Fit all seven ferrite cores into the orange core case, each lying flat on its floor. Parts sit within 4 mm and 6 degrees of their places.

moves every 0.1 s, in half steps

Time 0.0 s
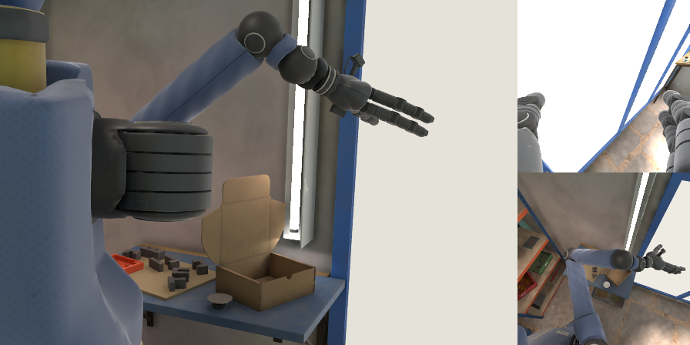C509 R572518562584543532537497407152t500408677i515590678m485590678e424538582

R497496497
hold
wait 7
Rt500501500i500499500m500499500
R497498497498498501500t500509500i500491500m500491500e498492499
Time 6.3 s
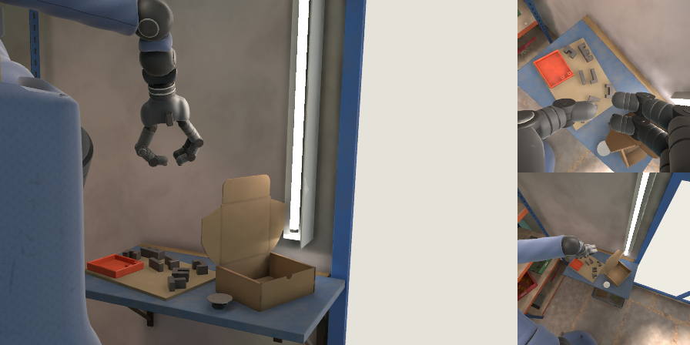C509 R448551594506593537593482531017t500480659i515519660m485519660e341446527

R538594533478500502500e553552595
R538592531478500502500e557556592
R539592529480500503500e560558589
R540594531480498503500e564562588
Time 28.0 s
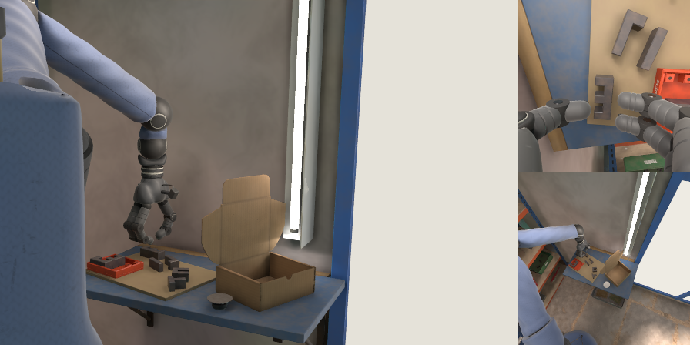C509 R429609632500600500442500418030t500473659i515526661m485526661e366467559

R498508499
R499520498
R499528498
R499526498
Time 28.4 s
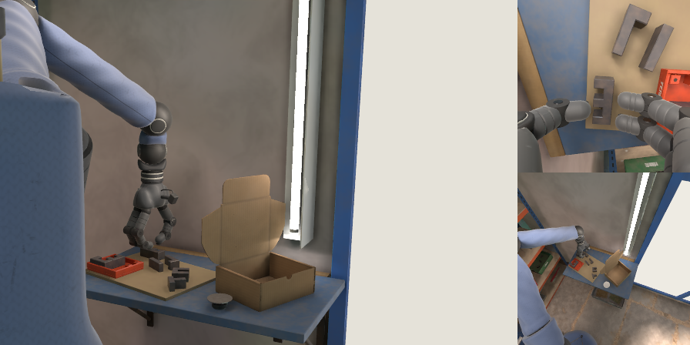C509 R429613632500600500442500418030t500473659i515526661m485526661e366470560

R499516498
hold
R499498496500500500500
hold
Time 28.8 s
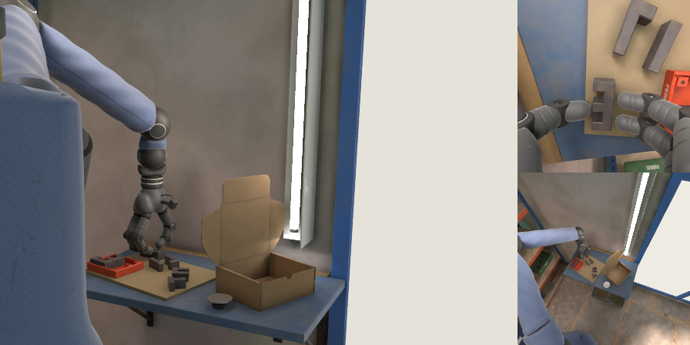C509 R429616632500600500442500418030t500473659i515526661m485526661e366471561

hold
Rt500507500i500495500m500495500
hold
Rt500506500i500494500m500494500
Rt500498499i500494499m500494499
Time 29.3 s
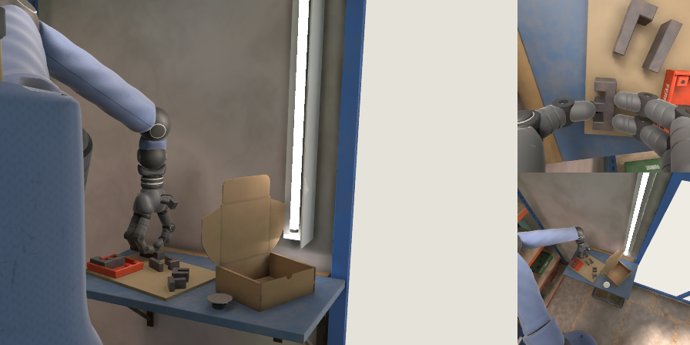C509 R429616632500600500442500418020t500479659i515521661m485521661e366471561

Rt500498499i500499499m500499499
Rt500502497i500498498m500498498
Rt500505498i500497498m500497498
hold
R499494498t500505499i500496499m500496499
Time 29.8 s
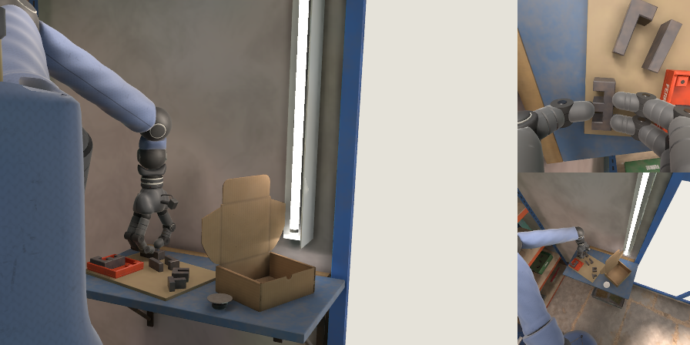C509 R429616632500600500442500418020t500477658i515519660m485519660e366471561

R499480498t500506498i500495498m500495498
R499464496500502500500t500506497i500494498m500494498
R493446491500512500500t500507496
R488438485500526500500
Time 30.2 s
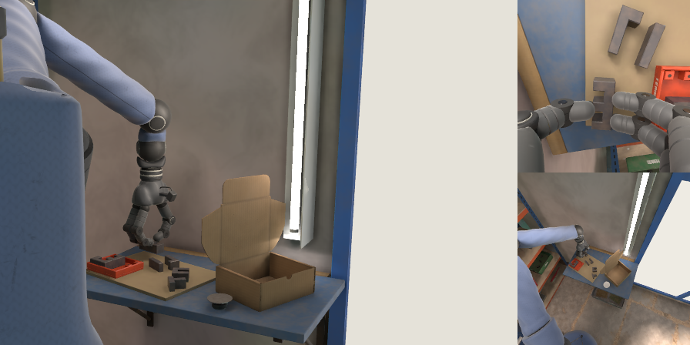C509 R428609632500600500438500422019t500478659i515519660m485519660e365467559

R474452474500550500500t500508496i500493497m500493497
R463478463500572500500e501458475
R455494458500584500500e501460475
R455496456498586501500e501462475
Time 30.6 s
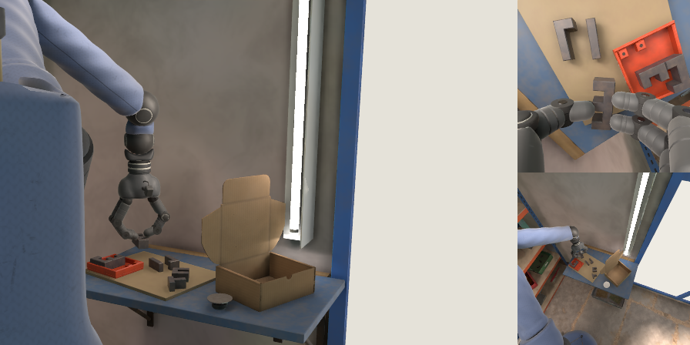C509 R420605624500600500407500463019t500477659i515519660m485519660e364456552

R455496456498588501500e499466475
R455496456500588500500e502466477
R455494456500586500500e504466476
R457494456500586500500e500470477
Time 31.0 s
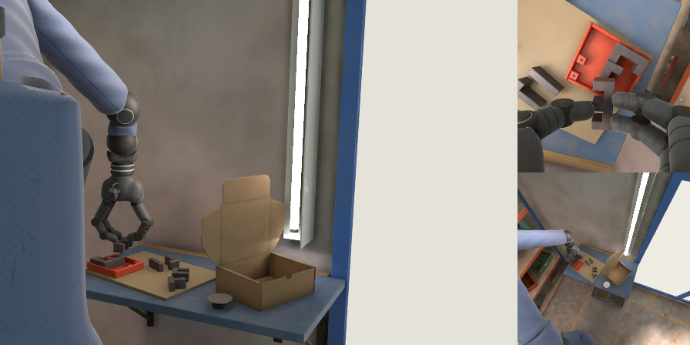C509 R411605616500600500403500525019t500477659i515519660m485519660e363448545

R463494463498574501500e478494481
R469496471498558501500e472510489
R483504482500534500500e484514500
R493508491500514500500e499512511
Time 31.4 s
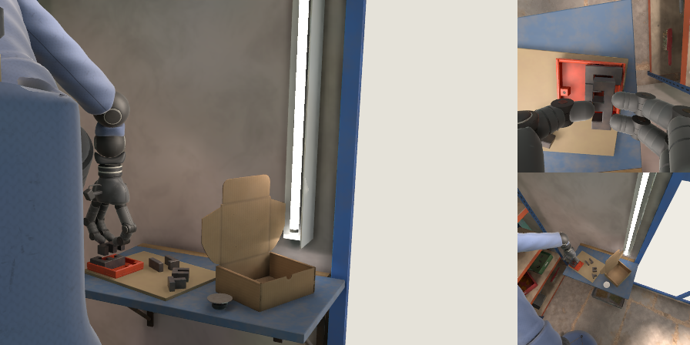C509 R406606611500600500418500557019t500477659i515519660m485519660e358447541

R501506496e504512515
Re505510511
R499496498
hold
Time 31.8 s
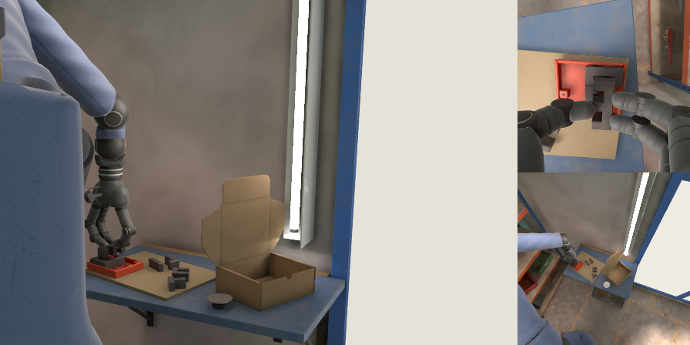C509 R406607611500600499418500557019t500477659i515519660m485519660e358447541

hold
R499498498
hold
R501500498
R501502498
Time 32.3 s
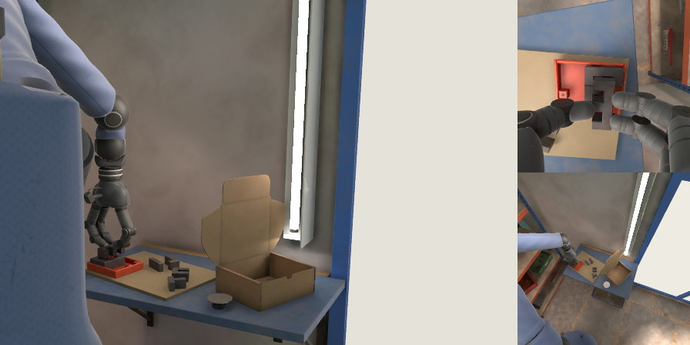C509 R406608611500600499418500557019t500477659i515519660m485519660e358448542

R499504498
R499504498
R499500498
hold
